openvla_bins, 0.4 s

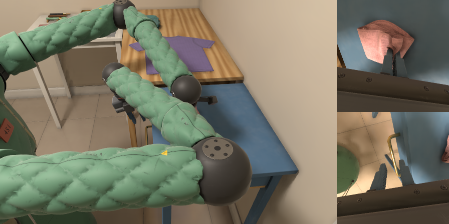R -115 27 914, 29 71 64, 95 -28 -11, 28. L 68 23 879, 8 41 91, -18 90 -39, 4. Base. Camera 1401, 1 -76 -65

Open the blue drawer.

127 128 128 128 127 127 64 125 138 122 94 123 133 91 128 128 128
